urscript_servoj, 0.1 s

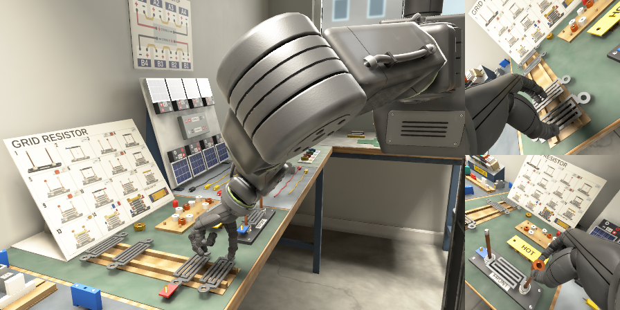R joints 89 54 -112 139 32 -55 102, 401 -79 142, -5 34 -94, 99 16 0, 7, tips 13 25 104, 13 52 105, 6 38 53, -9 36 47, -18 35 43. L joints 84 70 -124 136 17 -60 92, 392 236 58, 0 0 -100, -100 2 0, 47, tips 13 -10 105, 20 -69 106, 5 -69 106, -8 -34 56, -17 -33 50. Torso joints 741. Base. Camera 136 765 378, 37 -90 -22, -93 -38 -2
servoj([1.5599, 0.9509, -1.9601, 2.4208, 0.5555, -0.9556, 1.7826]) # right
rq_move(232) # right
set_thumb([0.013, 0.025, 0.104]) # right
set_index([0.013, 0.052, 0.105]) # right
set_middle([0.006, 0.038, 0.053]) # right
set_ring([-0.009, 0.036, 0.047]) # right
set_little([-0.018, 0.035, 0.043]) # right
servoj([1.4707, 1.2202, -2.1594, 2.3674, 0.2963, -1.0502, 1.6083]) # left
rq_move(106) # left
set_thumb([0.013, -0.010, 0.105]) # left
set_index([0.020, -0.069, 0.106]) # left
set_middle([0.005, -0.069, 0.106]) # left
set_ring([-0.008, -0.034, 0.056]) # left
set_little([-0.017, -0.033, 0.050]) # left
set_torso([0.741])
set_base([0.000, 0.000, 0.0000])

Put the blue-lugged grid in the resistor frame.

servoj([1.4721, 0.9318, -1.9748, 2.3809, 0.4460, -0.9458, 1.8188]) # right
rq_move(255) # right
set_thumb([0.014, 0.038, 0.100]) # right
set_index([0.015, 0.040, 0.101]) # right
servoj([1.4481, 1.2214, -2.1642, 2.3640, 0.2662, -1.0462, 1.6225]) # left
set_thumb([0.013, -0.009, 0.105]) # left
set_ring([-0.009, -0.034, 0.056]) # left
set_little([-0.018, -0.033, 0.050]) # left
set_base([0.000, 0.000, 0.0001])
